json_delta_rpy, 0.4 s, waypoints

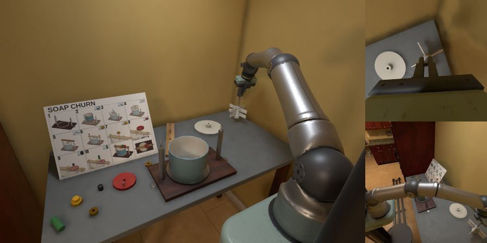R 721 -388 987, 33 -9 -94, -26 -96 0, 9. Camera -114 441 1401, 78 -41 -47, -46 -89 1

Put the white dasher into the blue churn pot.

{"arm": {"position": {"x": -60.9, "y": 112.6, "z": 96.7}, "rotation": {"roll": -0.1, "pitch": 0.2, "yaw": -1.3}, "grip": 0.00}}
